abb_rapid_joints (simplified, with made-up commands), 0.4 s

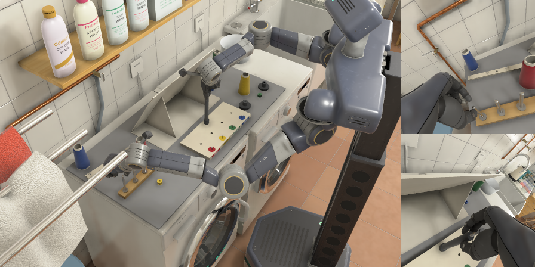R joints 1 90 -92 67 64 -115 135, 534 -52 184, 1 0 -100, 29 -96 0, 11, tips 14 35 124, 23 60 125, 6 60 125, -10 43 55, -22 42 50. L joints 42 64 -38 43 58 -66 -18, 676 405 133, 4 -21 -98, -100 4 -5, 8, tips 15 -30 124, 15 -63 126, 6 -44 74, -10 -41 66, -21 -39 60. Torso joints 633. Base. Camera 68 1162 1229, 27 -66 -70, -93 -38 0
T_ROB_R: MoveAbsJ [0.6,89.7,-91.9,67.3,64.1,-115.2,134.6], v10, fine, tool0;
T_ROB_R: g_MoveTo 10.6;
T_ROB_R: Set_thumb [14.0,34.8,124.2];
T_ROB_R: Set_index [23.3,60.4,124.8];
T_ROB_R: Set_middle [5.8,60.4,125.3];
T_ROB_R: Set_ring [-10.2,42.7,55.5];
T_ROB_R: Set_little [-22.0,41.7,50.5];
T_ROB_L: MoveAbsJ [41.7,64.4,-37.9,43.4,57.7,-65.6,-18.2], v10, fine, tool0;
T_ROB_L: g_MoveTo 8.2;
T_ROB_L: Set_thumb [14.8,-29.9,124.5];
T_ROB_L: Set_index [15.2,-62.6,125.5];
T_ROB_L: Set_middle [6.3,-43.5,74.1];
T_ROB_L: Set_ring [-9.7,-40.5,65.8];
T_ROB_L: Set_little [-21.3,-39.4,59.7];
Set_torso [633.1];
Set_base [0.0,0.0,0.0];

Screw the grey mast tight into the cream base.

T_ROB_R: MoveAbsJ [3.7,94.7,-98.0,74.2,68.1,-107.0,128.2], v80, fine, tool0;
T_ROB_R: g_MoveTo 19.8;
T_ROB_R: Set_thumb [13.6,29.7,124.5];
T_ROB_R: Set_index [23.4,65.6,125.5];
T_ROB_R: Set_middle [5.7,65.4,125.7];
T_ROB_R: Set_ring [-10.4,42.9,55.1];
T_ROB_R: Set_little [-21.6,41.7,50.5];
T_ROB_L: MoveAbsJ [41.7,64.3,-37.7,43.7,57.5,-65.8,-18.1], v10, fine, tool0;
T_ROB_L: g_MoveTo 7.8;
T_ROB_L: Set_thumb [14.7,-29.8,124.5];
T_ROB_L: Set_index [15.0,-62.9,125.5];
T_ROB_L: Set_middle [6.2,-43.5,74.0];
T_ROB_L: Set_ring [-9.7,-40.6,65.9];
T_ROB_L: Set_little [-21.1,-39.4,59.8];
